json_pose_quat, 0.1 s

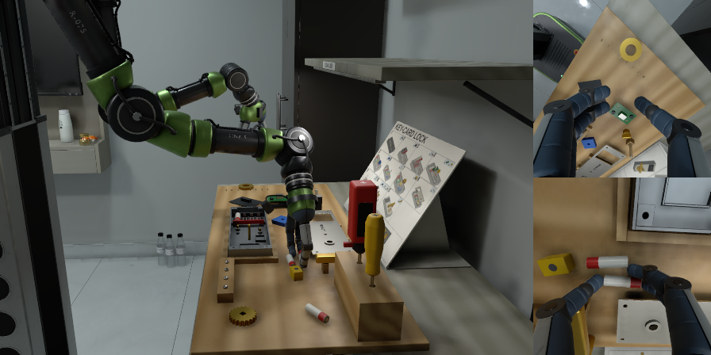R 561 -146 33, 0 2 -100, -15 99 2, 39, tips 0 -33 146, 12 15 147, -12 32 147. L 472 358 166, -1 0 -100, 82 57 -1, 31, tips 0 25 146, 12 -23 147, -12 -23 147. Base. Camera 438 -1057 465, 5 96 -27, 100 -6 0
{"right": {"position": [0.561, -0.146, 0.033], "rotation": [0.001, -0.073, 0.997, 0.010], "gripper": 0.039, "thumb": [0.000, -0.033, 0.146], "index": [0.012, 0.015, 0.147], "middle": [-0.012, 0.032, 0.147]}, "left": {"position": [0.472, 0.358, 0.166], "rotation": [0.004, -0.463, -0.886, 0.003], "gripper": 0.031, "thumb": [0.000, 0.025, 0.146], "index": [0.012, -0.023, 0.147], "middle": [-0.012, -0.023, 0.147]}, "base": [0.000, 0.000, 0.000]}

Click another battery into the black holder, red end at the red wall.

{"right": {"position": [0.561, -0.146, 0.032], "gripper": 0.036, "thumb": [0.000, -0.032, 0.146], "index": [0.012, 0.010, 0.147]}, "left": {"position": [0.473, 0.358, 0.166], "index": [0.012, -0.024, 0.147]}}
